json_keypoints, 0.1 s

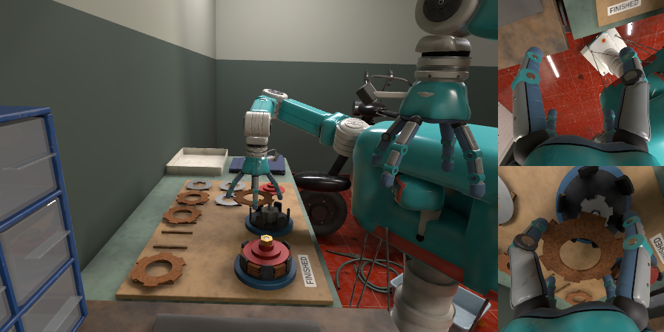R 357 -349 875, 1 0 -100, 47 88 0, 115, tips 0 -65 124, 76 0 122, 0 64 124, -76 0 122. L 352 104 1092, 0 0 -100, 0 -100 0, 126, tips 0 73 123, 73 0 123, 0 -73 123, -73 0 123. Base. Camera 766 330 1223, -47 -83 -31, -87 49 2
{"right": {"points": [355.9, -348.7, 995.4, 325.5, -408.7, 875.3, 389.4, -289.8, 875.6], "thumb": [0.0, -64.8, 123.7], "index": [76.3, 0.0, 121.7], "middle": [0.0, 63.6, 123.8], "ring": [-76.0, 0.0, 121.7]}, "left": {"points": [352.5, 104.4, 1212.3, 352.1, 31.4, 1092.3, 352.0, 177.5, 1092.3], "thumb": [0.0, 72.7, 123.1], "index": [72.8, 0.0, 123.1], "middle": [0.0, -72.8, 123.1], "ring": [-72.8, 0.0, 123.1]}, "base": [0.0, 0.0, 0.000]}

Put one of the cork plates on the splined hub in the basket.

{"right": {"points": [315.9, -342.6, 984.6, 287.1, -395.6, 864.7, 346.7, -291.1, 864.5], "thumb": [0.0, -43.7, 125.6], "index": [76.2, 0.0, 121.7], "middle": [0.0, 33.3, 124.9], "ring": [-75.9, 0.0, 121.8]}, "left": {"points": [352.4, 104.4, 1212.1, 352.1, 31.3, 1092.2, 352.0, 177.4, 1092.1]}, "base": [-0.1, 0.0, 0.000]}
